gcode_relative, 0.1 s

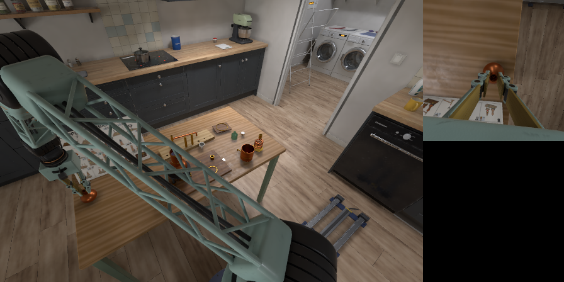R 831 450 85, 0 0 -100, 9 100 0, 23. Base. Camera 49 165 898, 61 -40 -68, -54 -84 0

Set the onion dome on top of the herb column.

G91 G1 X0.0 Y0.1 Z4.0 A0.0 B0.0 C0.0 S13.6
